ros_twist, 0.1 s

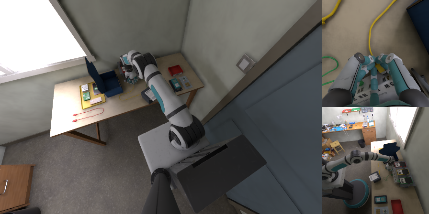R 740 90 879, -5 1 -100, 99 -10 -5, 18, tips 0 -12 145, 10 -3 144, 15 13 145, -15 13 145, -9 -2 144. Base. Camera 1 159 1692, 41 -21 -89, -44 -90 0

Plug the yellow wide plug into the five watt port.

twist: {linear: {x: 0.011, y: -0.002, z: -0.002}, angular: {x: 0.00, y: -0.09, z: -0.01}}
gripper: {position: 0.002}
thumb: {thumb_x: 0.000, thumb_y: 0.000, thumb_z: 0.000}
index: {index_x: 0.000, index_y: 0.000, index_z: 0.000}
middle: {middle_x: 0.000, middle_y: 0.000, middle_z: 0.000}
ring: {ring_x: 0.000, ring_y: 0.000, ring_z: 0.000}
little: {little_x: 0.000, little_y: 0.000, little_z: 0.000}
cmd_vel: {linear: {x: 0.000, y: 0.000}, angular: {z: 0.00}}
